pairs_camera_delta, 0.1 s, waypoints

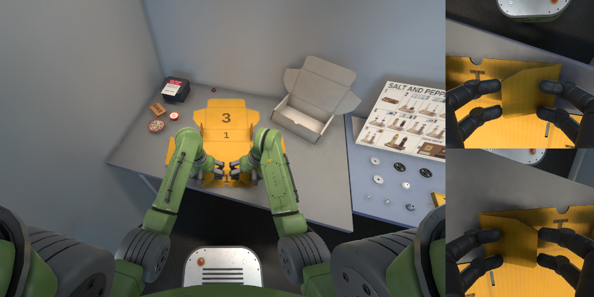R 84 113 774, -21 53 82, -98 -12 -17, 42, tips 18 -29 131, 18 29 131, -18 29 131, -18 -29 131. L -52 112 776, 21 53 82, -98 10 18, 43, tips 19 29 131, 18 -29 130, -18 -29 130, -18 29 130. Base. Head 0 57. Camera 728, 0 -54 -84

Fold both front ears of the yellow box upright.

R: position x=-4 y=+5 z=+7 rotation rx=+0.0 ry=+0.0 rz=+0.0 grip=-1 thumb thumb_x=+0 thumb_y=+0 thumb_z=+0 index index_x=+0 index_y=+0 index_z=+0 middle middle_x=+0 middle_y=+0 middle_z=+0 ring ring_x=+0 ring_y=+1 ring_z=+1 | L: position x=+3 y=+5 z=+8 rotation rx=+0.1 ry=-0.2 rz=+0.0 grip=-1 thumb thumb_x=+0 thumb_y=-1 thumb_z=+0 index index_x=+0 index_y=+1 index_z=+0 middle middle_x=+0 middle_y=+1 middle_z=+0 ring ring_x=+0 ring_y=+0 ring_z=+1 | base forward=+0 left=+0 turn_left=+0.0 | head pan=+0.6 tilt=+0.1
